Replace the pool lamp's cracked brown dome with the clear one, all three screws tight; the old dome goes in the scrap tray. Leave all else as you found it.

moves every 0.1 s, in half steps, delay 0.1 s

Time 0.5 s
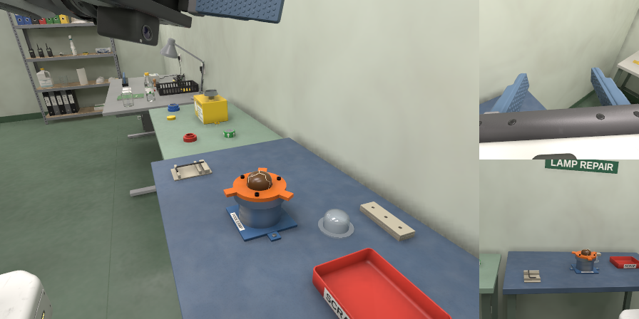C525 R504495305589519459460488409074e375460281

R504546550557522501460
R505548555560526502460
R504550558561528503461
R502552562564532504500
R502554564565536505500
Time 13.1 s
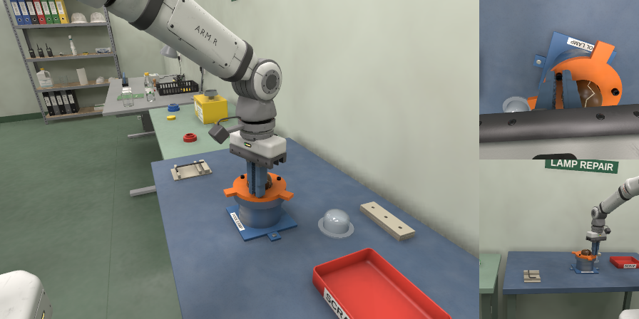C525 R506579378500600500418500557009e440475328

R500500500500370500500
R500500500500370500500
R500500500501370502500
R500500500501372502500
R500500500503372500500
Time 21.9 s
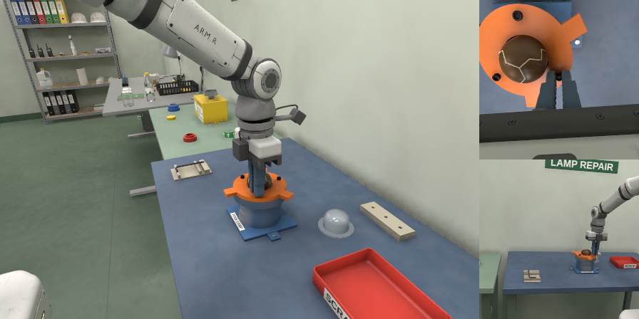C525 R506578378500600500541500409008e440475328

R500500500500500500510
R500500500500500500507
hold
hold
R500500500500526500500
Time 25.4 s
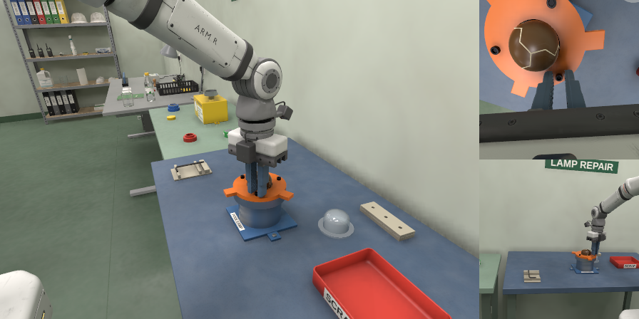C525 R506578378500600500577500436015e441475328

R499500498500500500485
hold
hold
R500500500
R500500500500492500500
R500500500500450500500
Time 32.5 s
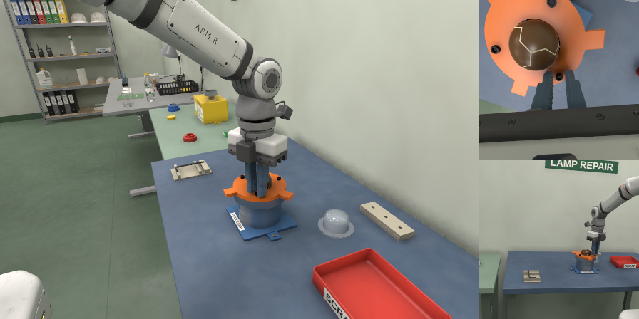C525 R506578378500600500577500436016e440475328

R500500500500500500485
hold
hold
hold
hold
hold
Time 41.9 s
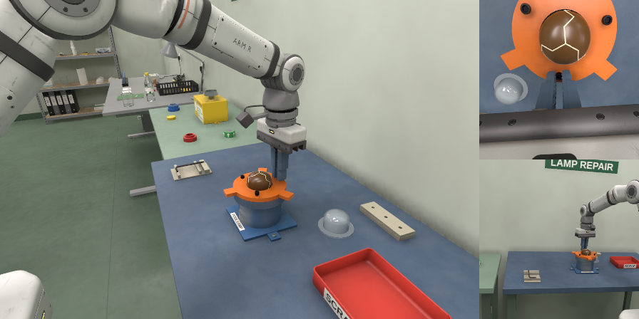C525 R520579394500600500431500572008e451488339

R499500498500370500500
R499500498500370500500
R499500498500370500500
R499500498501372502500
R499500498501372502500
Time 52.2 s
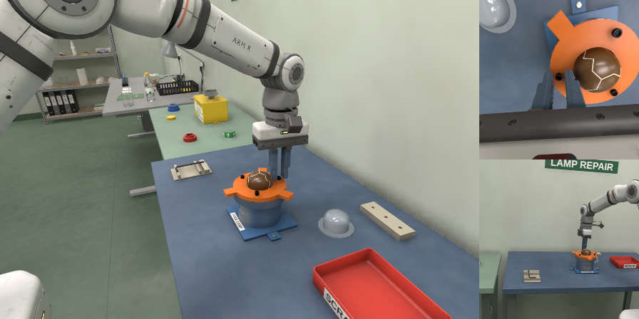C525 R520579394500600500400500498015e451488338

R500500500497630500500
R499498498499630498500
R500498500500628500500
R500500500500628500500
R500500500498628501500
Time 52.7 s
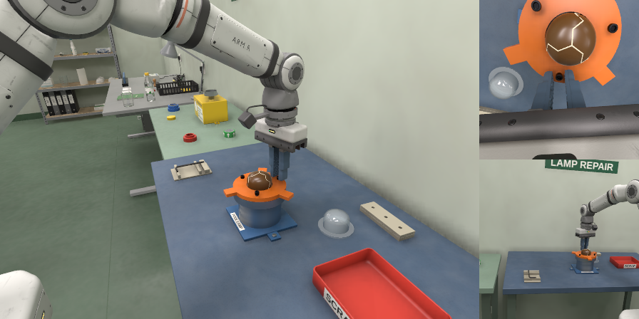C525 R520579394500600500455500589015e451488338

R498500501498630501500
R500500500500630500500
R500500500500630500500
R499500498500628500500
R499498498498628501500
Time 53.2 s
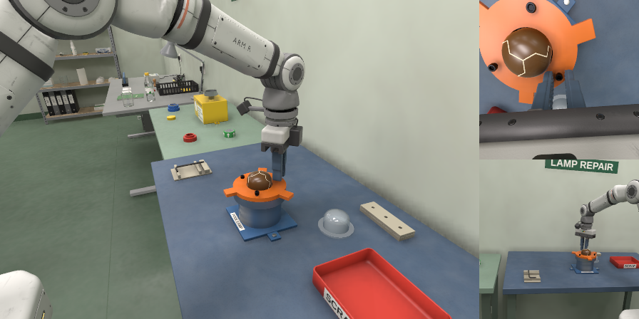C525 R520579394500600501561500579015e451488338

R500500500497628500500
R500500500497630500500
R500500500500630500500
R500498500500628500500
R500498500500628500500
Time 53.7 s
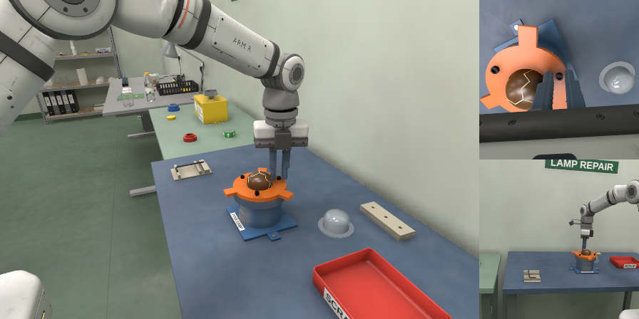C525 R520579394500600500598500480015e451488338

R500500500497602500500
R500500500500556500500
R500500500500516500500
hold
hold
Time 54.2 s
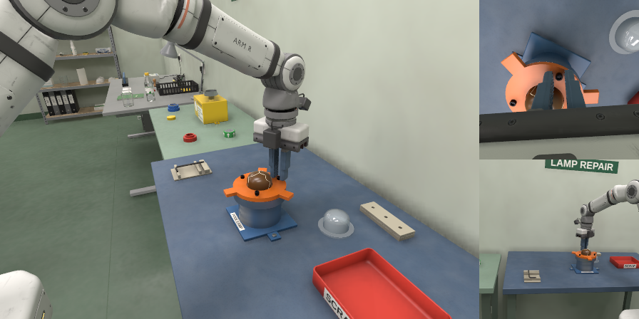C525 R520579394500600500579500438015e451488338

R500500500500500500486
hold
hold
hold
R499498498500492500500
R499498498500450500500
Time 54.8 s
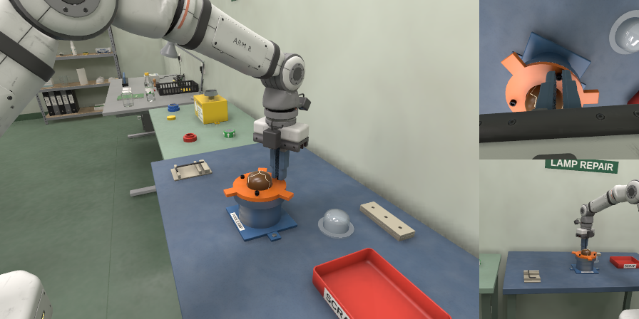C525 R520579394500600500579500438008e451488338

R499498498502404499500
R499498498502376499500
R499498498500372500500
R499498498500372500500
R499498498500372500500
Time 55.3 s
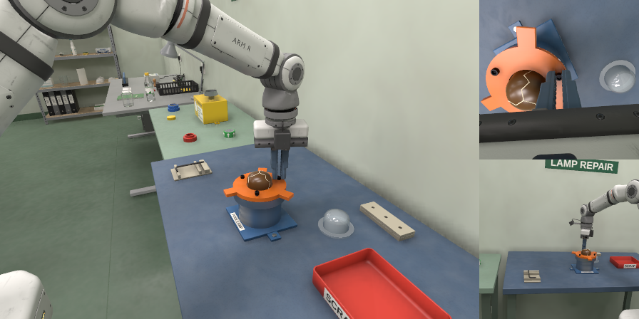C525 R520579394500600500598500521008e451488338

R499498498501370502500
R499498498500370500500
R499498498500372500500
R499498498500372500500
R499498498501370502500
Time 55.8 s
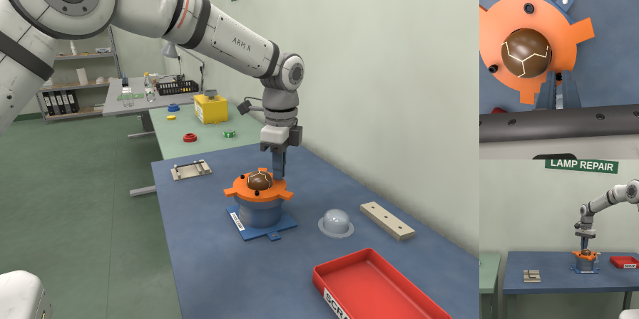C525 R520579394500600500524500597008e451488338

R499498498501370502500
R499498498501372502500
R499498498502372499500
R499498498502370499500
R499498498502370499500
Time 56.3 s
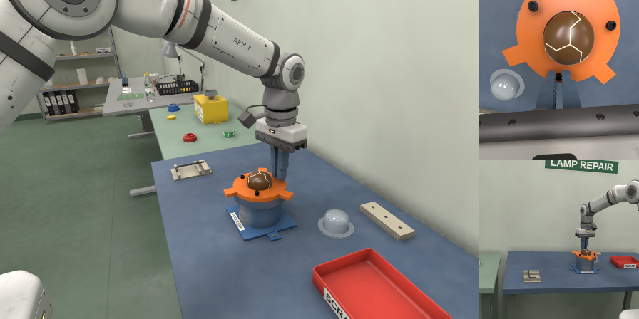C525 R520579394500600500423500563008e451488338

R499498498500372500500
R499498498500372500500
R499498498500370500500
R499498498500370500500
R499498498500372500500
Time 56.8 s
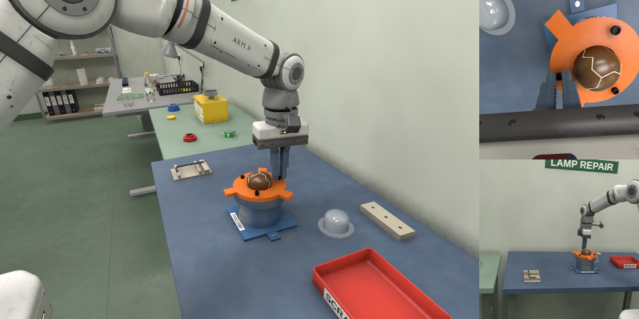C525 R520579394500600500409500458008e451488338

R499498498501372502500
R499498498501372502500
R499498498503370500500
R499498498502370499500
R499498498502380499500
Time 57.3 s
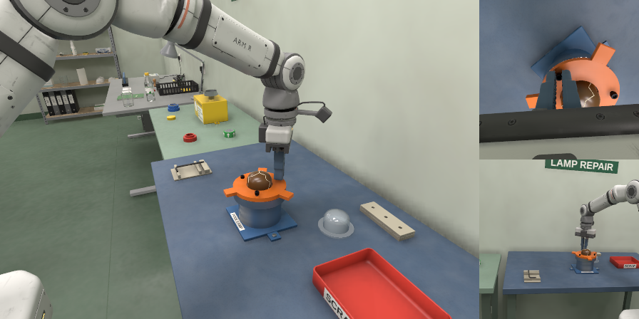C525 R520579394500600500499500400008e451488338

R499498498500422500500
R499498498500466500500
hold
hold
R499498498500502500510
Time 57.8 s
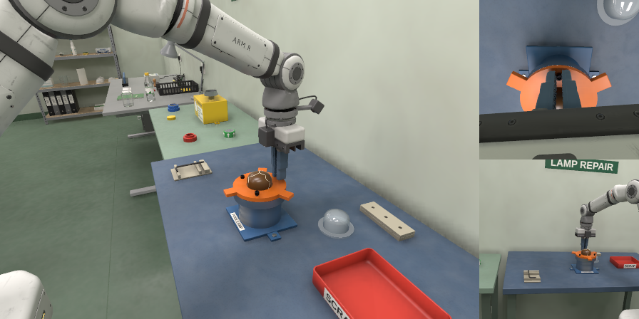C525 R520579394500600500544500410008e451488338

R499498498500502500507
hold
R500500500
R500502500500508500500
R500500500500550500500
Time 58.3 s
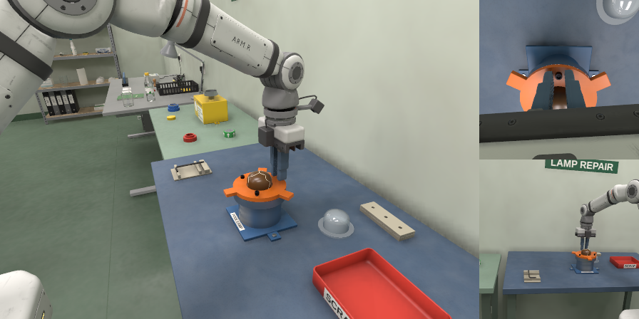C525 R520578394500600500543500410015e451488338

R500498500500596500500
R500498500498622501500
R500500500498628501500
R500500500498630501500
R500500500499630498500
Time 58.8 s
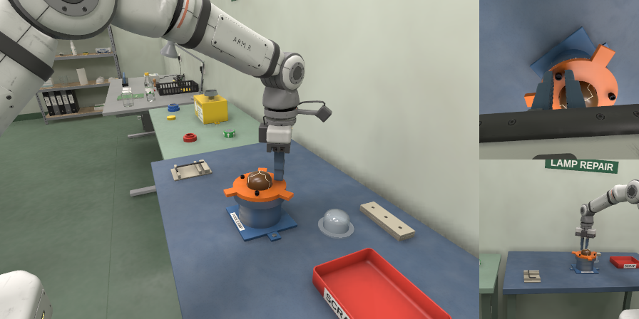C525 R520579394500600500458500409015e451488338

R500500500499628498500
R498500501500628500500
R500498500498628501500
R500498500498630501500
R500500500498630501500
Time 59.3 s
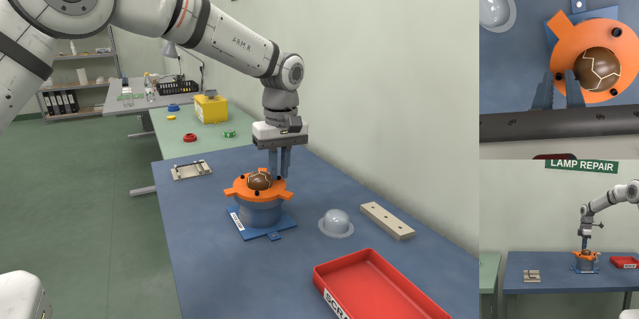C525 R520578394500600500400500498015e451488339

R497500500500628500500
R499500498500628500500
R500498500500628500500
R500500500498630501500
R500500500498630501500
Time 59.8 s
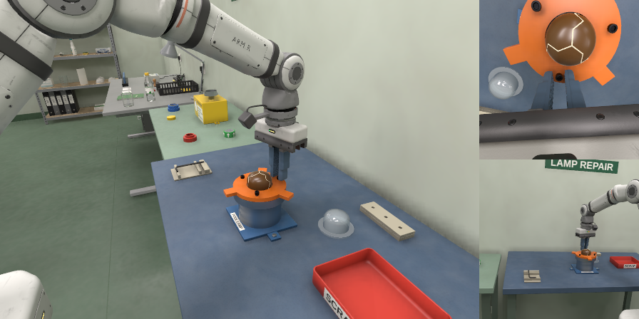C525 R520578394500600501454499589015e451488338

R500500500498630501500
R500498500499628498500
R500500500497628500500
R500500500500628500500
R500500500500630500500
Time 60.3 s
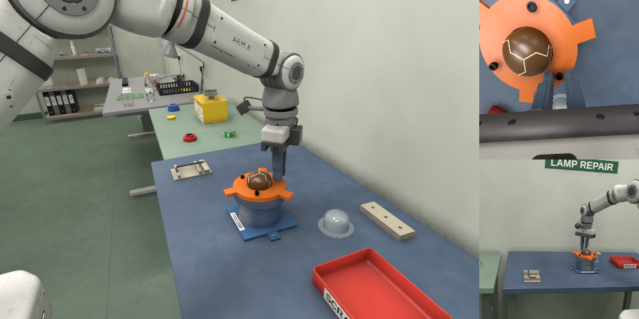C525 R520578394500600500561500580015e451488339

R499498498500630500500
R497498500498628501500
R500500500498628501500
R500500500499628498500
R500500500499622498500
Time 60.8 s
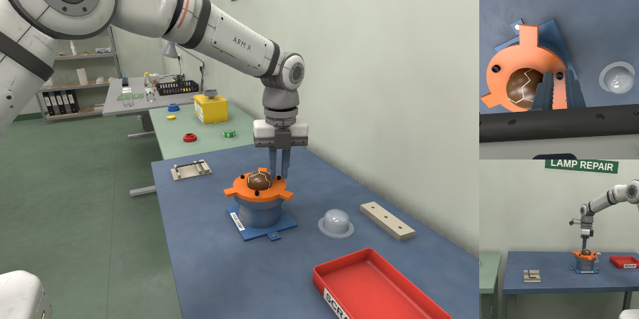C525 R520578394499600500598501480015e451488338

R500498500500580500500
hold
R500500500500506500500
hold
hold
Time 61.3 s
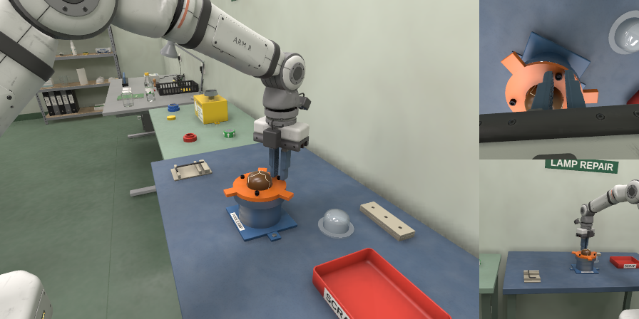C525 R520578394500600500578500438015e451488338

hold
R500500500500498500485
hold
R500500500500500500500
hold
hold
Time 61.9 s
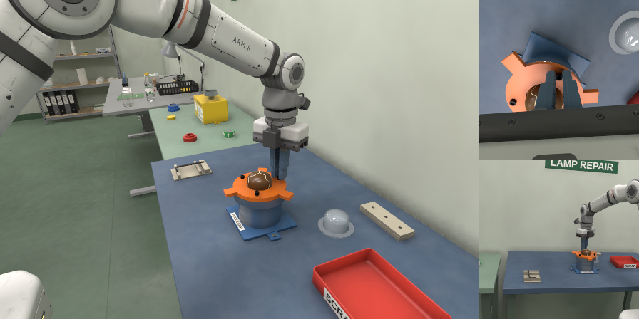C525 R520579394500600500579500438009e451488338

hold
R500500500500474500500
R500498500500426500500
R500498500500388500500
R500498500502374499500
R500498500503372500500
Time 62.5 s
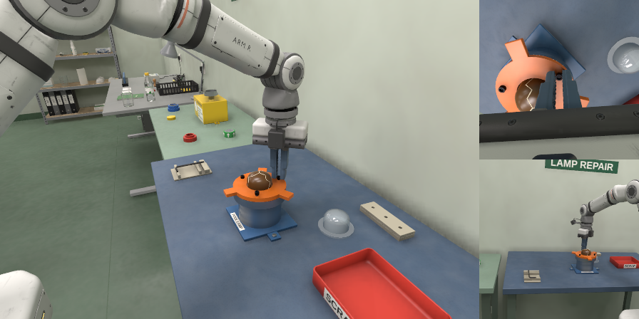C525 R520578394500600500599500488009e451488339

R500498500501370502500
R500498500500370500500
R500498500500370500500
R500498500503372500500
R499498498503372500500
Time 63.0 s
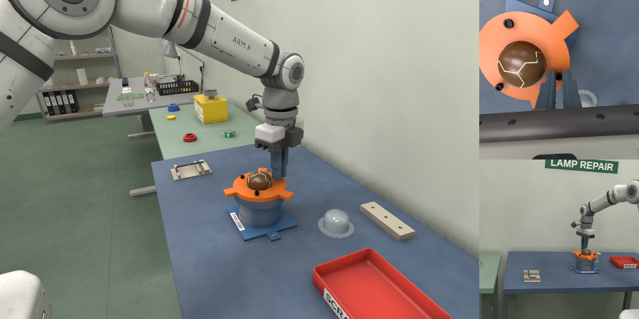C525 R520578394500600500554500584009e451488338

R499498498502372499500
R499500498500370500500
R499500498500370500500
R499498498500370500500
R499498498500372500500
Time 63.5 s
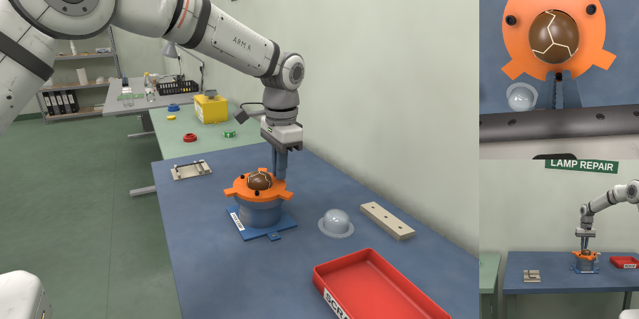C525 R520578394500600500448500585009e451488338

R499498498500372500500
R499498498501372502500
R499500498501370502500
R499500498502370499500
R499500498502370499500
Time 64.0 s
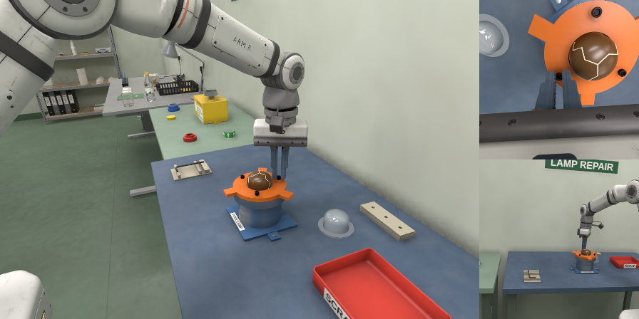C525 R520578394500600500400500490009e451488338

R499500498500372500500
R499498498500372500500
R499498498500372500500
R500500500500370500500
R500500500500370500500
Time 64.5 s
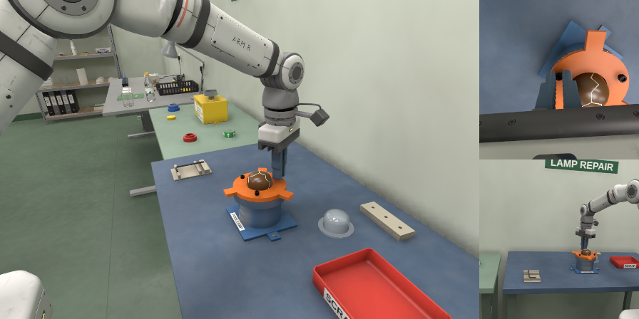C525 R520578394500600500465500406009e451488338

R500500500501372502500
R500500500501398502500
R500500500502446499500
R500500500502484499500
hold
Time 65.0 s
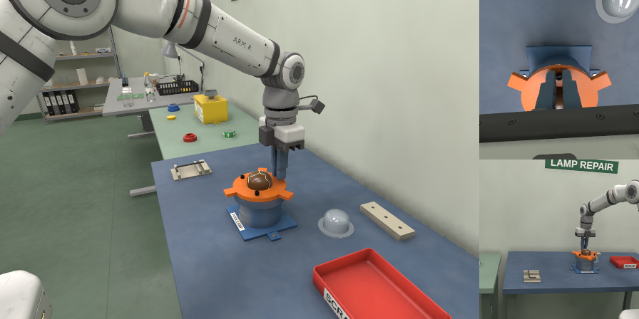C525 R520578394500600500543500410009e451488338

hold
R499500498500500500510
R499500498500500500507
hold
R500498500
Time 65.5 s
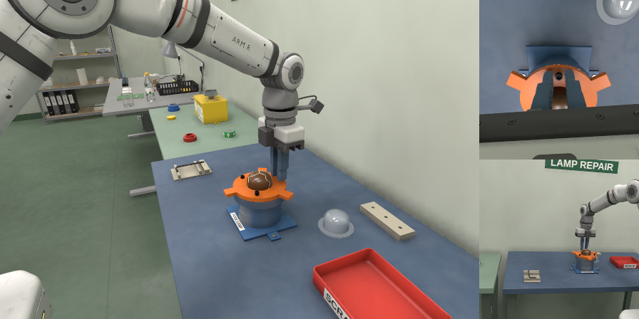C525 R520578394500600500543500410016e451487338

R500498500500508500500
R500498500500550500500
R500500500500596500500
R500500500498622501500
R500500500498628501500
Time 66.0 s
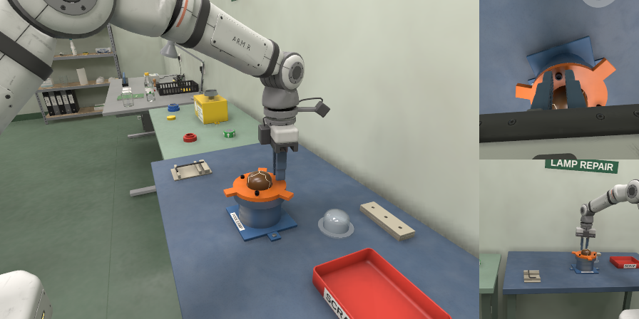C525 R520578394500600500491500400016e451488338

R500500500498628501500
R500500500499628498500
R500498500499630498500
R500498500500630500500
R500500500498628501500
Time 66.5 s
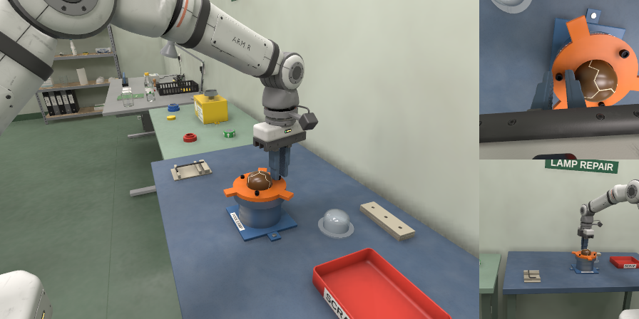C525 R520578394500600500406500465016e451487338

R500500500498628501500
R498500501498628501500
R497498500500630500500
R499500498500630500500
R500500500497630500500
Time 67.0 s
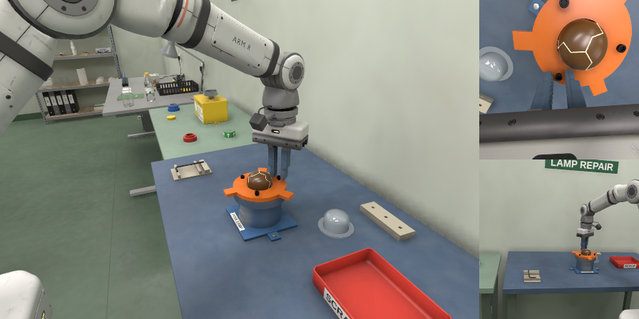C525 R520578394500600501428500569016e451487338

R500500500498628501500
R500500500498628501500
R502498499500628500500
R500498500499630498500
R500500500499630498500
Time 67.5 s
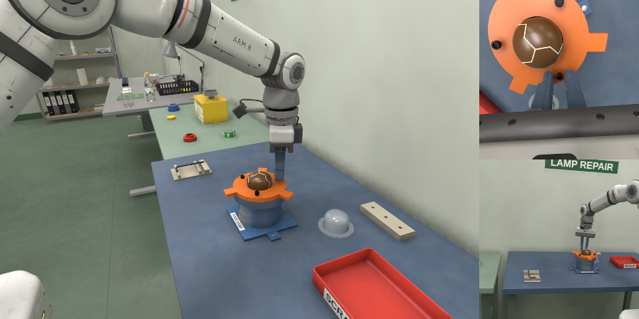C525 R520578394500600500531500595016e451488338

R497500500498628501500
R500500500500628500500
R500500500500630500500
R500498500500630500500
R500500500498628501500
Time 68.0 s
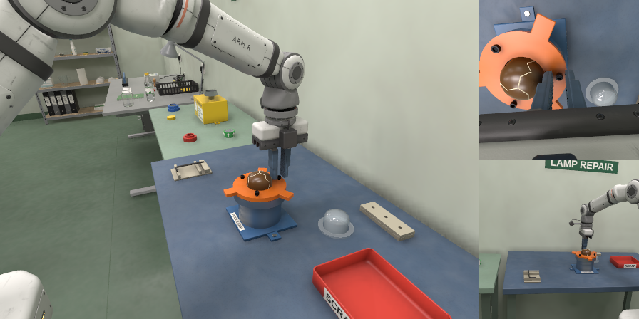C525 R520578394500600500599500513016e451488338

R500500500498628501500
R500500500499620498500
R500498500499580498500
R499498498500534500500
hold
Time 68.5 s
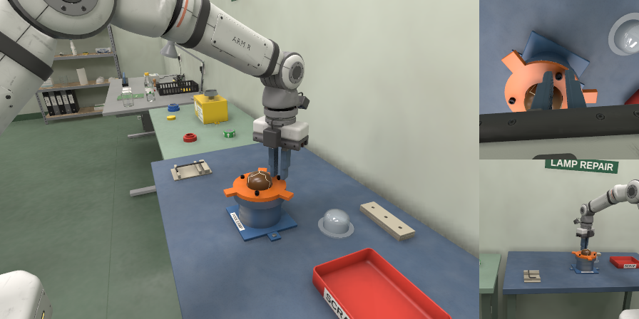C525 R520578394500600500578500438016e451488338

hold
hold
R500500500500498500485
hold
R500500500500500500500
hold
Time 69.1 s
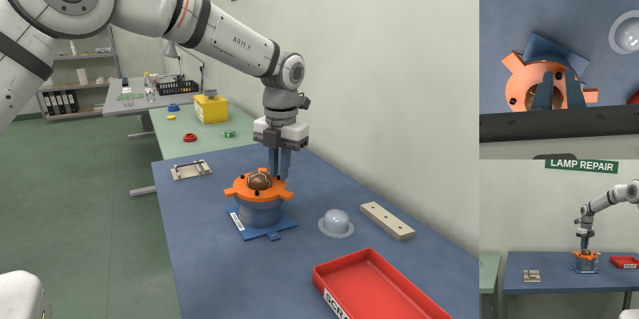C525 R520578394500600500579500438016e451488338

hold
hold
hold
hold
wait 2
R500498500500476500500
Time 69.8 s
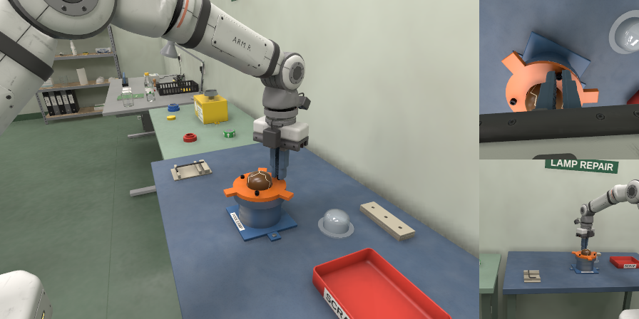C525 R520578394500600500579500438008e451488338

R500498500500430500500
R500498500502394499500
R500498500502382499500
R500498500502380499500
R500498500500380500500
